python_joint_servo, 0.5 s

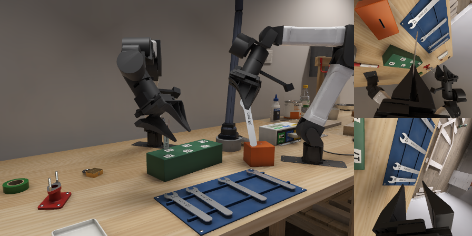R joints 22 34 60 64 59 28, 445 -28 156, 10 60 -79, -5 80 60, 44. L joints 76 -23 111 65 112 -18, 190 99 195, 47 -32 -82, 88 11 46, 1. Camera 1063 220 310, -91 -38 -17, -38 92 -1
right.servo_j([0.387, 0.594, 1.040, 1.119, 1.024, 0.483])
right.gripper.move(0.044)
left.servo_j([1.324, -0.404, 1.931, 1.131, 1.961, -0.312])
left.gripper.move(0.001)

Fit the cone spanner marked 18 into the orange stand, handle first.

left.servo_j([1.279, -0.519, 1.849, 1.295, 1.774, -0.056])
left.gripper.move(0.000)
